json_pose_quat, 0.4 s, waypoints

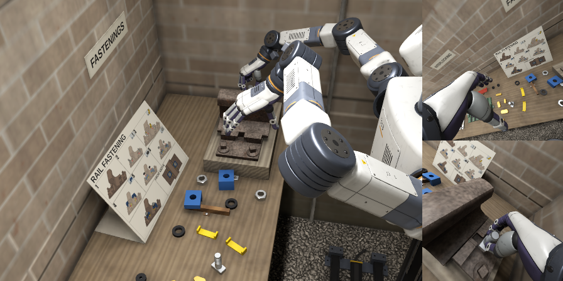R 446 -681 173, -2 24 -97, 100 8 0, 14, tips 15 31 125, 24 60 126, 6 61 125, -10 43 56, -22 42 51. L 447 -69 503, 0 0 -100, -100 0 0, 96, tips 15 12 123, 21 -106 124, 4 -106 125, -13 -107 122, -28 -104 102. Base. Camera 458 796 1223, 8 -74 -66, -100 -6 -6
{"right": {"position": [0.446, -0.681, 0.173], "rotation": [0.092, -0.673, -0.729, -0.082], "gripper": 0.014, "thumb": [0.015, 0.031, 0.125], "index": [0.024, 0.060, 0.126], "middle": [0.006, 0.061, 0.125], "ring": [-0.010, 0.043, 0.056], "little": [-0.022, 0.042, 0.051]}, "left": {"position": [0.447, -0.069, 0.503], "rotation": [0.000, -0.707, 0.707, 0.000], "gripper": 0.096, "thumb": [0.015, 0.012, 0.123], "index": [0.021, -0.106, 0.124], "middle": [0.004, -0.106, 0.125], "ring": [-0.013, -0.107, 0.122], "little": [-0.028, -0.104, 0.102]}, "base": [0.000, 0.000, 0.000]}

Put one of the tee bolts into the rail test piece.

{"right": {"position": [0.445, -0.682, 0.167], "rotation": [0.090, -0.674, -0.728, -0.081], "gripper": 0.000, "thumb": [0.016, 0.042, 0.122], "index": [0.022, 0.054, 0.124], "middle": [0.006, 0.055, 0.123], "little": [-0.021, 0.041, 0.052]}, "left": {"position": [0.446, -0.068, 0.503]}}
